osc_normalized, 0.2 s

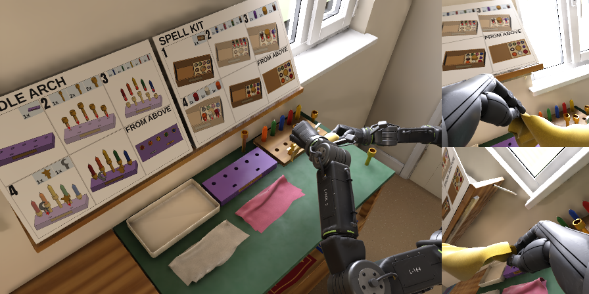R 538 50 219, 8 100 -4, 100 -8 0, 0, tips 12 36 104, 19 42 106, 3 40 106, -11 38 102, -24 40 92. L 539 214 350, 35 -54 -77, -92 -2 -40, 0, tips 8 -39 102, 18 -38 104, 1 -45 108, -11 -39 102, -24 -40 91. Base. Camera 120 905 1091, 53 -45 -72, -65 -76 0

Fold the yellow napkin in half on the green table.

[0.002, -0.038, 0.116, -0.014, 0.002, 0.026, 1.00, 0.000, 0.000, 0.000, 0.000, 0.000, 0.000, 0.000, 0.000, 0.000, 0.000, 0.000, 0.000, 0.000, 0.000, 0.000, -0.003, 0.021, -0.056, -0.128, 0.077, -0.058, 0.99, 0.000, 0.000, 0.000, 0.000, 0.000, 0.000, 0.000, 0.000, 0.000, 0.000, 0.000, 0.000, 0.000, 0.000, 0.000, 0.000, 0.000, 0.000]
